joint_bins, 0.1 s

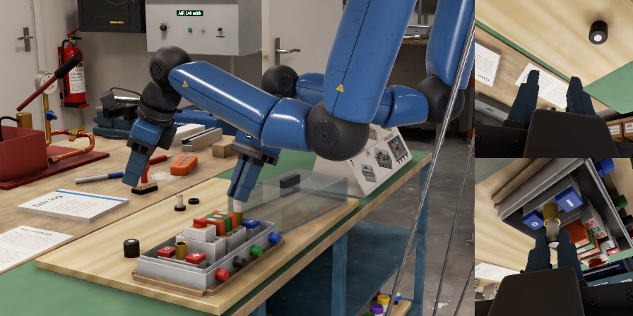R joints -37 3 101 12 -80 154, 423 97 117, 20 39 -90, -89 45 0, 13. L joints -1 10 101 0 -86 -155, 582 210 164, 42 0 -91, -38 91 -18, 35. Torso joints 774. Base. Camera -200 1155 498, 49 -83 -25, -86 -51 -1

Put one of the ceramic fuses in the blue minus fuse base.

128 128 126 128 130 128 0 128 128 128 128 128 128 94 128 128 128 128
